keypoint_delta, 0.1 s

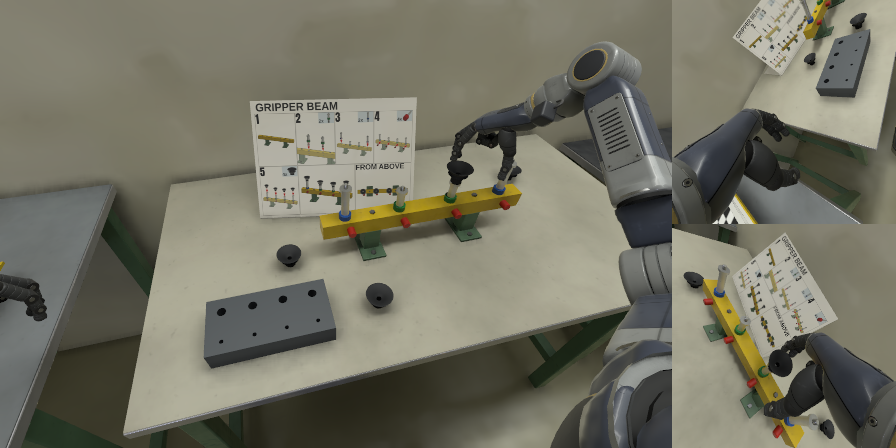R 296 382 556, -1 100 0, -70 0 72, 86, tips 14 -2 124, 25 99 125, 6 99 126, -10 40 66, -22 39 60. L -459 424 212, 0 100 0, -45 0 -89, 52, tips 15 -13 124, 24 -81 125, 6 -80 125, -10 -40 66, -21 -39 60. Base. Head -13 45. Camera 616, 0 71 71, 100 0 0

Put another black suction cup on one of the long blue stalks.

R473495474506500510498501488t500500500i498497500m501497499r500500500l500500499 L500500497501499505497499497t500500500i500499500l500500500 B500500500 E501500
